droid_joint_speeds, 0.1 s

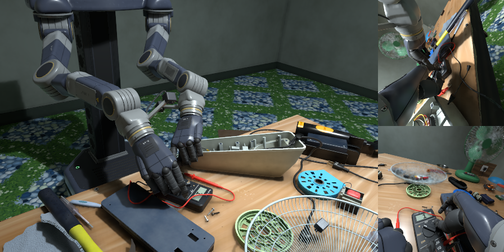R joints 14 75 -58 29 50 -36 36, 820 -169 50, 32 35 -88, 93 -29 22, 7, tips 16 31 125, 16 62 125, 6 43 75, -10 40 66, -22 39 59. L joints -31 73 49 27 -18 -47 -64, 741 -89 21, 40 4 -92, -51 84 -19, 0, tips 32 -78 94, 30 -116 119, 5 -40 64, -10 -38 59, -22 -38 55. Torso joints 332. Camera 1228 -463 468, -71 53 -46, 58 81 4

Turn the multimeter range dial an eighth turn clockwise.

[0.11, -0.08, -0.05, 0.26, -0.13, -0.07, 0.18, 0.93, 0.000, 0.000, 0.000, 0.000, 0.000, 0.000, 0.000, 0.000, 0.000, 0.000, 0.000, 0.000, 0.000, 0.000, 0.000, 0.01, 0.02, -0.01, -0.05, -0.02, 0.03, 0.03, 1.00, 0.000, 0.000, 0.000, 0.000, 0.000, 0.000, 0.000, 0.000, 0.000, 0.000, 0.000, 0.000, 0.000, 0.000, 0.000, 0.000]
